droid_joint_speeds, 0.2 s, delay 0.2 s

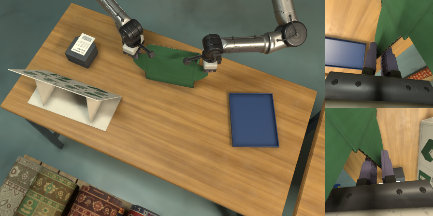R joints 80 27 -106 93 80 -71 -20, 518 -109 200, -1 -1 -100, 100 -3 -1, 13. L joints 42 43 -58 111 58 -97 -7, 446 212 201, -1 0 -100, -89 -45 1, 12. Torso joints 498. Base. Camera 1174 362 1449, -35 -18 -92, -44 90 -1

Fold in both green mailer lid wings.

[-0.05, 0.02, 0.06, 0.13, -0.09, -0.05, 0.85, 0.87, -0.12, -0.07, 0.12, 0.08, -0.07, -0.10, 0.77, 0.87, 0.000, 0.000, 0.000, 0.00]
